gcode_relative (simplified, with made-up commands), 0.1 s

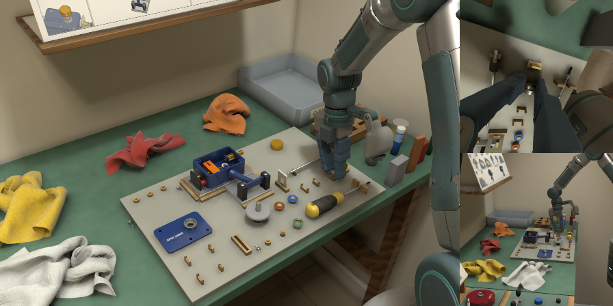R 432 -292 33, -20 3 -98, -97 12 21, 20. Base. Camera 13 436 695, 59 -53 -60, -66 -75 0

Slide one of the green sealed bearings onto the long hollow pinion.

G91 G1 X0.0 Y0.0 Z0.0 A0.0 B0.0 C0.0 S18.7
